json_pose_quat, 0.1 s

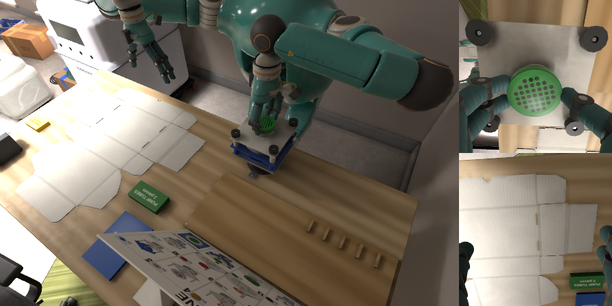R 439 -220 957, 0 0 -100, 0 100 0, 126, tips 0 -75 146, 12 74 147, -12 74 147. L 416 149 902, 0 0 -100, 100 0 0, 50, tips 0 34 145, 12 -33 146, -12 -33 146. Base. Camera 882 392 1406, -51 -40 -77, -55 83 -7
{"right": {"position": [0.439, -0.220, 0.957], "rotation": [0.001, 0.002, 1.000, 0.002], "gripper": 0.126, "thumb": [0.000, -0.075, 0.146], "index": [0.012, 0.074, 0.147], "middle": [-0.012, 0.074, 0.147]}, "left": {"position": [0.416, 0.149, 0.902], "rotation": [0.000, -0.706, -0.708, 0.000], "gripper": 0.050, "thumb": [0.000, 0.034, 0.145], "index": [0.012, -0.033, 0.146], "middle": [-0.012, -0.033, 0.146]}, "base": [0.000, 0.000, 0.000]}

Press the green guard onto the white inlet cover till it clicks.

{"left": {"position": [0.416, 0.149, 0.897], "gripper": 0.035, "thumb": [0.000, 0.020, 0.142], "index": [0.012, -0.023, 0.144], "middle": [-0.012, -0.023, 0.144]}}
